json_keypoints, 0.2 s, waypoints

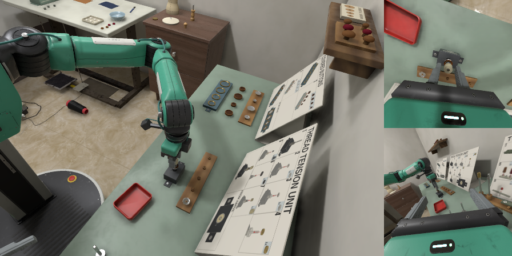R 551 -38 207, 30 95 -7, 94 -30 -17, 110. L 529 378 91, 0 0 -100, -27 96 0, 36. Camera 795 40 695, -37 59 -72, 79 60 8
{"right": {"points": [515.9, -152.5, 215.7, 490.4, -18.4, 218.0, 612.3, -57.9, 196.0]}, "left": {"points": [529.3, 378.5, 210.8, 521.4, 404.8, 90.7, 536.6, 351.2, 90.9]}}

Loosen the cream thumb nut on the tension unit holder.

{"right": {"points": [515.9, -152.5, 215.6, 490.4, -18.4, 217.8, 612.3, -57.9, 195.9]}, "left": {"points": [529.3, 378.6, 211.1, 518.8, 403.9, 91.0, 539.3, 352.2, 91.3]}}
